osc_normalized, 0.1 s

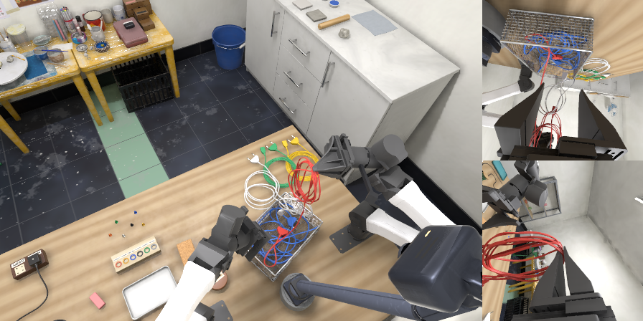R 178 -116 366, 40 90 18, -8 -16 98, 5. L 176 64 141, 16 -75 -64, 98 17 5, 64. Camera -99 275 1039, 48 -30 -83, -50 -87 2

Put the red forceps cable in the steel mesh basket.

[-0.004, -0.002, -0.120, -0.096, 0.031, 0.093, 0.89, 0.012, 0.138, -0.057, -0.043, -0.021, -0.053, -0.88]
